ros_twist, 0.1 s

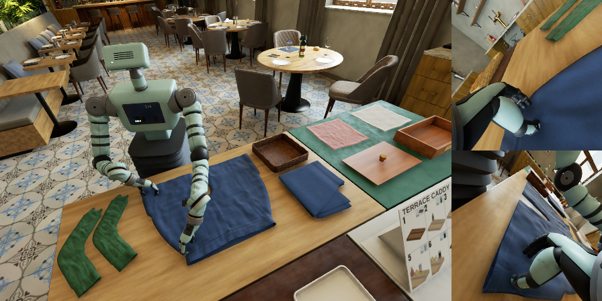R 375 11 15, 0 0 -100, -4 100 0, 44, tips 13 12 105, 18 67 105, 4 69 105. L 664 243 14, 0 0 -100, -88 47 0, 32, tips 13 -19 104, 17 -62 105, 4 -66 105. Base. Camera 1129 432 853, -79 -2 -62, 2 100 -6

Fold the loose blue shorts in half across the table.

right_twist: {linear: {x: 0.001, y: -0.007, z: -0.019}, angular: {x: 0.00, y: 0.00, z: 0.00}}
right_gripper: {position: 0.010}
right_thumb: {thumb_x: -0.008, thumb_y: 0.021, thumb_z: -0.012}
right_index: {index_x: 0.000, index_y: -0.031, index_z: -0.012}
right_middle: {middle_x: 0.000, middle_y: -0.029, middle_z: -0.012}
left_twist: {linear: {x: 0.006, y: -0.004, z: -0.006}, angular: {x: 0.00, y: 0.00, z: 0.00}}
left_gripper: {position: 0.007}
left_thumb: {thumb_x: -0.009, thumb_y: 0.038, thumb_z: 0.020}
left_index: {index_x: 0.007, index_y: -0.011, index_z: 0.004}
left_middle: {middle_x: 0.000, middle_y: 0.017, middle_z: 0.005}
cmd_vel: {linear: {x: 0.000, y: 0.000}, angular: {z: 0.00}}
